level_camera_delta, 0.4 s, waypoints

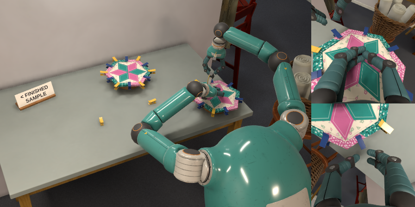R 343 1275 1673, -4 100 -2, -98 -4 22, 16, tips 0 -16 144, 12 17 146, -12 17 146. L 358 1296 1541, 57 55 61, 78 -12 -62, 0, tips 0 7 143, 12 -2 146, -12 -1 143. Base. Camera 2182, 3 67 74, 100 -5 0

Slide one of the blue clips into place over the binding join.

R495510513501520495505t500498501i500501501m500502501 L500515499497500501500t500500500i500501500m500495504 B500500500
